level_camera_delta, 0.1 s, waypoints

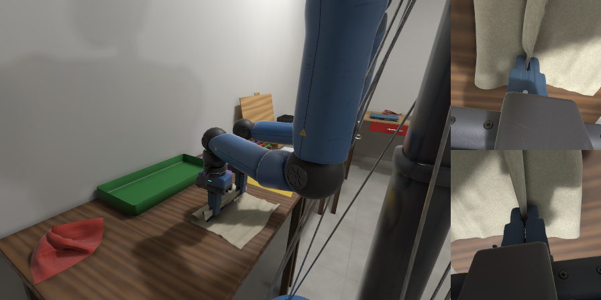R 74 411 777, 2 100 -1, -84 2 54, 7. L -16 411 636, 2 100 -2, 84 -2 -54, 3. Base. Camera 456, 1 32 95, 100 -4 0

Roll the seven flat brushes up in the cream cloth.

R500502500500500500501 L500500500500500500499 B500500500
